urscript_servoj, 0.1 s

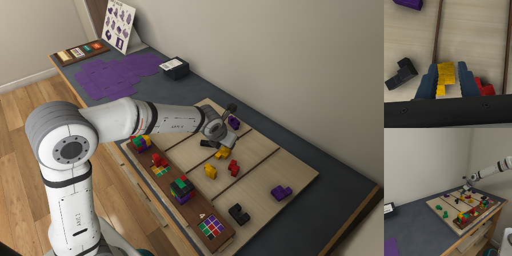R joints 13 10 112 11 28 -18, 602 -101 87, 50 -2 -86, -5 -100 0, 28. Torso joints 289. Camera 88 -397 725, 54 49 -69, 62 -78 -6
servoj([0.2209, 0.1763, 1.9615, 0.1910, 0.4897, -0.3205])
rq_move(190)
set_torso([0.289])

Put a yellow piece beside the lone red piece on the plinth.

servoj([0.2192, 0.2024, 1.9961, 0.2038, 0.4296, -0.3276])
